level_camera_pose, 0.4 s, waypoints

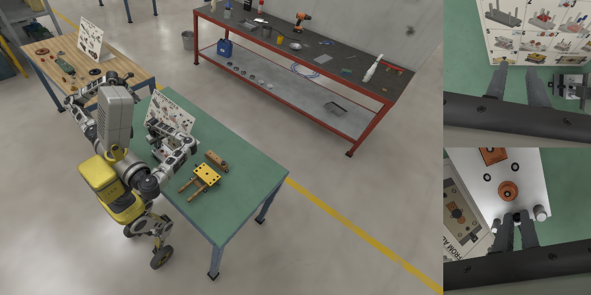R -333 1164 949, 0 100 0, -74 0 -67, 12. L -466 938 1153, 40 87 30, 59 0 -81, 28. Base. Camera 2108, 5 77 64, 100 -7 0
R417791487500600500426500433012 L384734538540587530559500419028 B500500500

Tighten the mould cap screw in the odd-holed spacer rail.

R417791487500600500407500464001
